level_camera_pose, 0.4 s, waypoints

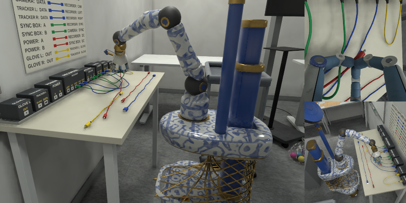R -196 295 1338, -11 82 56, 78 -28 56, 2, tips 0 -10 132, 5 3 130, -8 6 133. Base. Camera 1156, 0 35 94, 100 -1 0
R451574585489582556578472556002t500500500i500500500m500500500 B500500500

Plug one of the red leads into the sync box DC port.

R443571574464580548548471583000t500507495i494497497m510493493
